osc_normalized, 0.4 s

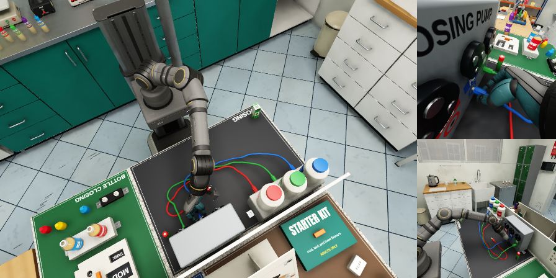R 678 -44 54, 54 16 -83, 3 -98 -17, 5, tips 13 28 105, 13 53 106, 6 38 53. Base. Camera 814 -18 899, -43 14 -89, 43 90 -6

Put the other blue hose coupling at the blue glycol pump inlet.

[-0.062, -0.011, -0.013, -0.006, -0.206, -0.161, 0.70, 0.002, -0.033, 0.002, -0.001, 0.025, 0.002, 0.000, 0.000, 0.000, 0.000, 0.000, 0.000]
